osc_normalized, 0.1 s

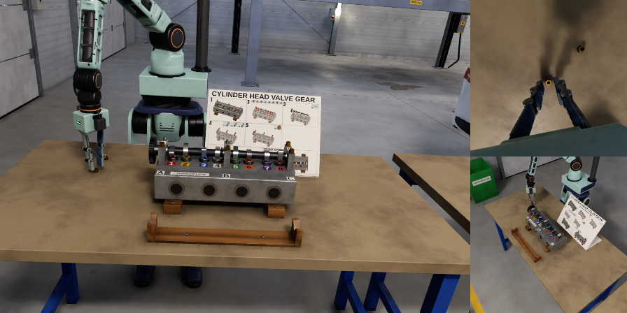R 411 -199 837, 0 0 -100, -81 58 0, 27. Base. Camera 1587 178 1387, -92 7 -39, 5 100 7

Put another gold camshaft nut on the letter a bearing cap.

[0.000, -0.001, -0.018, -0.004, -0.014, -0.018, 0.72, 0.000, 0.000, 0.000]
